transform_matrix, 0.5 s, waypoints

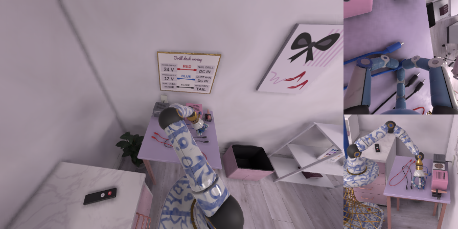R 572 -51 5, 5 -51 -86, -80 -53 26, 11, tips 0 -14 131, 11 6 130, -12 7 132. Base. Head 4 46. Camera 20 156 743, 70 4 -72, 6 -100 0
matrix: 0.591 -0.805 0.055 0.572 -0.678 -0.533 -0.507 -0.051 0.437 0.262 -0.860 0.005; gripper: 0.011; thumb: 0.000 -0.014 0.131; index: 0.011 0.006 0.130; middle: -0.012 0.007 0.132
base: 0.000 0.000 0.000
head: 0.062 0.799

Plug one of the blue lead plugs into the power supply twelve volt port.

matrix: 0.605 -0.794 0.062 0.568 -0.665 -0.546 -0.509 -0.041 0.438 0.266 -0.859 0.022; gripper: 0.000; thumb: 0.000 -0.011 0.131; index: 0.010 0.005 0.131; middle: -0.008 0.004 0.130
